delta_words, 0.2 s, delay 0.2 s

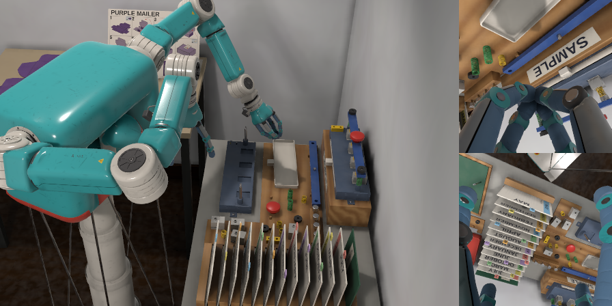R -101 886 1150, 0 100 0, 45 0 89, 126, tips 0 -73 123, 72 0 123, 0 72 123, -72 0 123. L 174 1203 1620, 59 78 -22, 11 19 98, 0, tips 0 7 122, 8 0 123, 0 -7 122, -8 0 123. Base. Camera 1388, 1 62 78, 100 -1 0

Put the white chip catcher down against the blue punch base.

R down 1 L right 31 up 2 away 59 tipaway 13 ccw 8 tipleft 2 close 1t500498499i495500498m500503498r506500498 B500500500
